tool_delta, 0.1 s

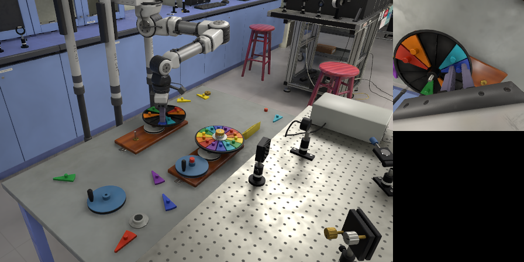R -125 613 1109, 0 100 0, 0 0 -100, 16. Base. Camera 693, 1 52 85, 100 -2 0

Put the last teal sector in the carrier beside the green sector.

R506499479500500501510 B500500500
